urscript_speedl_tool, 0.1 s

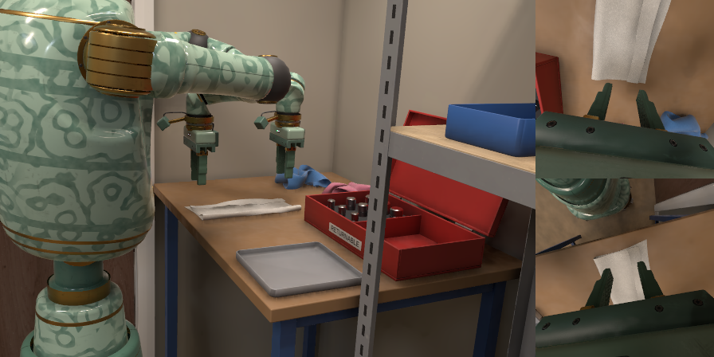R -152 359 1373, 0 100 0, -40 0 92, 40. L 59 358 1472, 0 100 1, -40 -1 92, 40. Base. Camera 449, 1 25 97, 100 -5 0

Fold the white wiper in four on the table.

speedl(in_tool([-0.005, -0.067, -0.036, 0.00, -0.08, -0.17]), a=5) # right
rq_move(70) # right
speedl(in_tool([0.014, -0.006, 0.002, 0.00, 0.00, -0.27]), a=5) # left
rq_move(70) # left
set_base([0.000, 0.000, 0.00])
